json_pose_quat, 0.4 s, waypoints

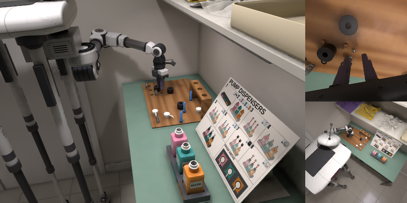R 618 183 74, 0 -1 -100, 37 -93 1, 26. Base. Camera 406 -1012 703, 11 85 -52, 98 -17 -6
{"arm": {"position": [0.618, 0.183, 0.074], "rotation": [0.004, 0.982, 0.187, -0.002], "gripper": 0.026}, "base": [0.000, 0.000, 0.000]}

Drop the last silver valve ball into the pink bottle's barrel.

{"arm": {"position": [0.620, 0.189, 0.022], "rotation": [0.002, 0.982, 0.190, -0.002]}}
